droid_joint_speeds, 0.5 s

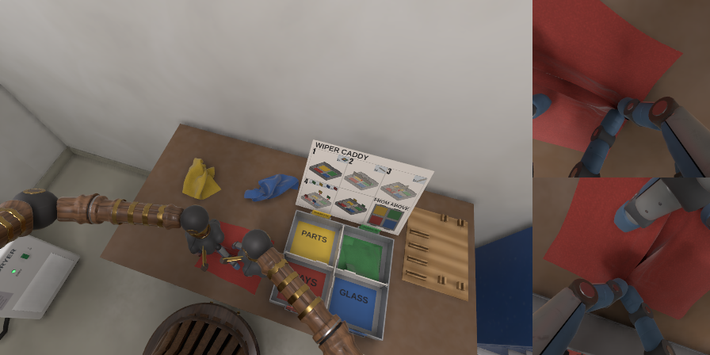R joints 71 43 -123 112 35 -87 77, 450 -171 32, 0 -1 -100, 94 -33 0, 0, tips 0 -3 177, 116 0 177, 2 9 178, -116 0 177. L joints 41 45 -114 104 40 -84 57, 462 26 31, 0 1 -100, -94 33 1, 0, tips 0 9 179, 129 0 171, 0 -9 179, -121 0 175. Torso joints 590. Base. Camera 257 -259 1090, 45 15 -88, 31 -95 0

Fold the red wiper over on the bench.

[0.00, 0.02, 0.04, 0.09, 0.03, -0.08, 0.02, 1.00, 0.000, -0.011, 0.008, -0.014, 0.000, 0.006, -0.001, 0.014, 0.013, 0.013, 0.000, 0.006, 0.01, 0.02, 0.04, 0.08, 0.03, -0.08, 0.02, 1.00, 0.000, 0.000, 0.000, 0.000, 0.000, 0.000, 0.000, 0.000, 0.000, 0.000, 0.000, 0.000, 0.000, 0.000, 0.000, 0.000]
